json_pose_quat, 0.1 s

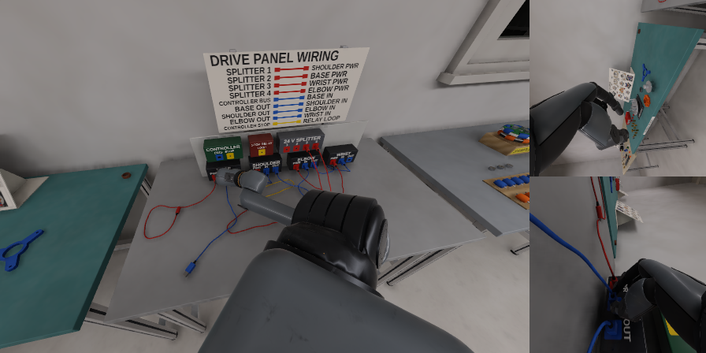R 502 -474 52, 53 -56 -64, 83 49 26, 1, tips 14 34 123, 24 57 124, 6 45 64, -14 43 56. L 516 392 286, 66 41 -64, -64 74 -19, 15, tips 17 -24 123, 25 -69 125, 6 -44 75, -13 -40 66. Base. Head -62 44. Camera 88 -71 597, 34 -63 -69, -88 -47 0
{"right": {"position": [0.502, -0.474, 0.052], "rotation": [0.411, 0.494, 0.760, -0.099], "gripper": 0.001, "thumb": [0.014, 0.034, 0.123], "index": [0.024, 0.057, 0.124], "middle": [0.006, 0.045, 0.064], "ring": [-0.014, 0.043, 0.056]}, "left": {"position": [0.516, 0.392, 0.286], "rotation": [0.422, -0.351, 0.833, 0.066], "gripper": 0.015, "thumb": [0.017, -0.024, 0.123], "index": [0.025, -0.069, 0.125], "middle": [0.006, -0.044, 0.075], "ring": [-0.013, -0.040, 0.066]}, "base": [0.000, 0.000, 0.000], "head": [-1.076, 0.769]}

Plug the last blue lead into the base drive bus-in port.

{"right": {"position": [0.509, -0.483, 0.050], "rotation": [0.412, 0.493, 0.760, -0.099], "gripper": 0.000, "thumb": [0.023, 0.076, 0.099], "index": [0.021, 0.018, 0.097], "ring": [-0.013, 0.042, 0.057]}, "left": {"position": [0.517, 0.391, 0.286], "rotation": [0.422, -0.351, 0.834, 0.066], "middle": [0.006, -0.043, 0.074], "ring": [-0.013, -0.041, 0.067]}}
